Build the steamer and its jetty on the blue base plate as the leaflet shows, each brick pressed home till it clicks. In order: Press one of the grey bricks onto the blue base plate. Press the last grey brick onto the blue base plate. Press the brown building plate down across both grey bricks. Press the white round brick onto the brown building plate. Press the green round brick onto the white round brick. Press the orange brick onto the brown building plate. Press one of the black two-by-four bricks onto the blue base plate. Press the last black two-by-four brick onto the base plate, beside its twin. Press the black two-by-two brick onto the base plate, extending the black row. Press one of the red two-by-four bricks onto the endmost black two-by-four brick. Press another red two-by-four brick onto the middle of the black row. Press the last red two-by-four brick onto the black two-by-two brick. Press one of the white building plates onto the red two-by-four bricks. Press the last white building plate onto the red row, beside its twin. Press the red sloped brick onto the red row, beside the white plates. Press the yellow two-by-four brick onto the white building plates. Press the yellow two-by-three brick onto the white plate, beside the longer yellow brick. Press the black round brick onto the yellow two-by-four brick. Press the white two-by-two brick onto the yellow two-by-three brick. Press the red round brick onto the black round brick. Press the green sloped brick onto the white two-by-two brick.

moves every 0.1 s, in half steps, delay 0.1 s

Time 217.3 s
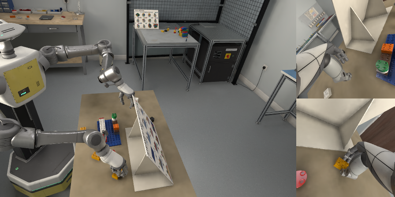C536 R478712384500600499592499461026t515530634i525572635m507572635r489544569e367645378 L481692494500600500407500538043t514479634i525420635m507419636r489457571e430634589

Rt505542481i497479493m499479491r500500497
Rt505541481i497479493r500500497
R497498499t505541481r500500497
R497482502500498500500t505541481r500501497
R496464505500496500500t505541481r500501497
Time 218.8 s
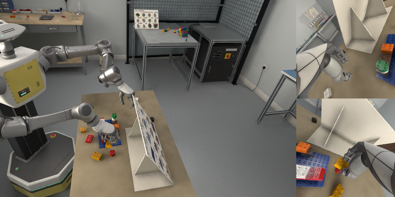C536 R462692422502600498600498497025t515531634i525573635m506572635r489546560e361632373 L481692494500600500407500537043t514479634i525420635m507419636r489457571e430634589

R452494604502476503500t504541481
R452496604501474502500t504541481e519496518
R455498602502474499500t503541481e519496518
R458502595503478501500t503541481
R461508582501480502500t503541481
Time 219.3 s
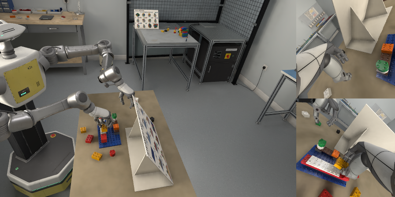C536 R450692447502600500598498518025t515531634i525572635m506572635r489546560e365631376 L481692494500600500407500538043t514479634i525420635m507419636r489457571e430634589

R468510567501484502500t503541481
R477516544501488502500t503541481
R486520526503492501500t503541481
R492516510t503541481
Rt503541481
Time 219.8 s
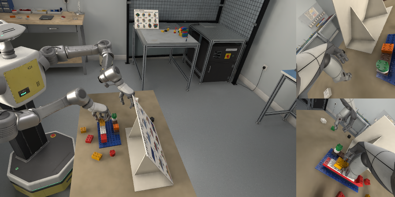C536 R446696458501600500596499527025t515531634i525572635m506572635r489546560e368635379 L481692494500600500407500538043t514479634i525420635m507419636r489457571e430634589

Rt503541481
Rt503540481
Rt503540481
R496502498500498500500t502540481
R496506498t502540481
R497508499t502540481
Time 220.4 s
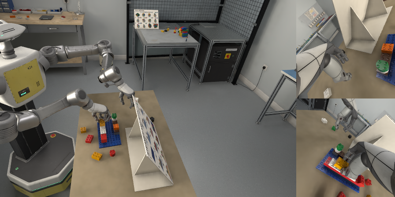C536 R445697458501600500596499528025t515531633i525573635m506572635r489546560e367635379 L481692494500600500407500537043t514479634i525420635m507419636r489457571e430634589

R497506499t502540482
R497504499t502540482
R497504499t502540481
R497508499t502540481
R496512501t502540481
